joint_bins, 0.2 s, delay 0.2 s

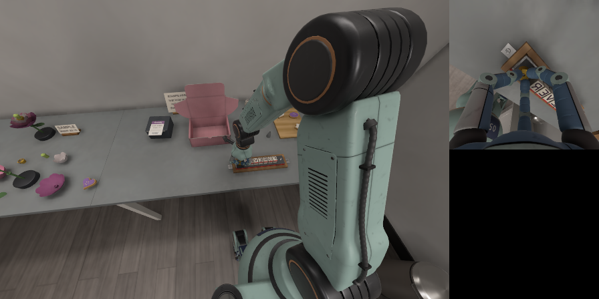R joints -14 26 123 -5 24 90, 376 95 51, 0 0 -100, 30 -95 0, 11, tips 0 -12 144, 13 6 144, -11 8 145. Torso joints 283. Base. Head -6 57. Camera 38 202 700, 54 -5 -84, -10 -100 0

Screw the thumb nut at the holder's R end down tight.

129 128 129 131 127 159 30 128 128 128 128 128 128 128 128 128 128 128 128 128 128 128
